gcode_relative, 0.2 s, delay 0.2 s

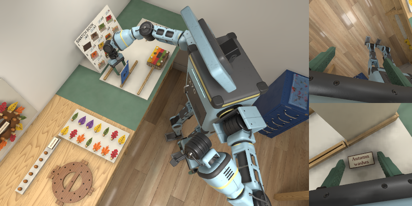R 419 -487 834, -27 42 -87, 85 53 -1, 74. L 282 320 1229, 0 0 -100, 0 -100 0, 110. Base. Camera 519 445 2120, -18 -42 -89, -96 29 6

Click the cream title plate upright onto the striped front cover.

G4 P0
